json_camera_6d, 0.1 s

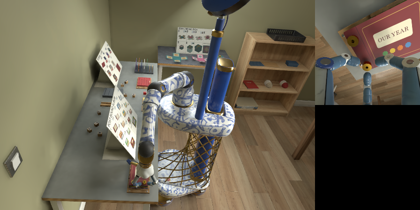R -69 402 1168, -7 80 60, 81 -30 50, 35, tips 0 -26 132, 22 13 133, -22 12 132. Base. Camera 1060, 7 -81 -59
{"arm": {"position": [-0.069, 0.402, 1.168], "rotation": [-0.583, -0.518, 0.626, 0.809, -0.304, 0.503], "gripper": 0.035, "thumb": [0.000, -0.026, 0.132], "index": [0.022, 0.013, 0.133], "middle": [-0.022, 0.012, 0.132]}, "base": [0.000, 0.000, 0.000]}

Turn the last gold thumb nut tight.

{"arm": {"position": [-0.068, 0.402, 1.169], "rotation": [-0.871, -0.341, 0.355, 0.487, -0.497, 0.718], "gripper": 0.035, "thumb": [0.000, -0.026, 0.132], "index": [0.022, 0.012, 0.132], "middle": [-0.021, 0.012, 0.132]}, "base": [0.000, 0.000, 0.000]}
